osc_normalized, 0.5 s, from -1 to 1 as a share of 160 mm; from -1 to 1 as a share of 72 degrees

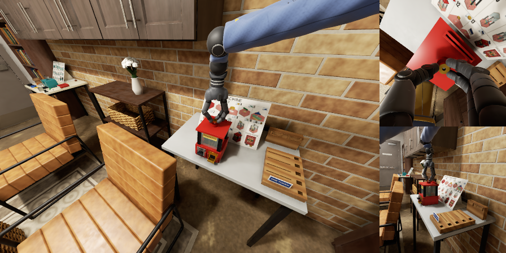R 704 -106 212, -4 -3 -100, 20 -98 2, 14, tips 0 -19 176, 15 16 177, -15 20 178. Base. Head 4 37. Camera 128 -21 588, 80 7 -60, 7 -100 -2

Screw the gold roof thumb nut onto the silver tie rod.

[0.012, -0.016, -0.003, -0.003, 0.001, -0.702, 1.00, 0.000, 0.000, 0.000, 0.000, 0.000, 0.000, 0.000, 0.000, 0.000, 0.000, 0.000, 0.000, 0.000, 0.000]
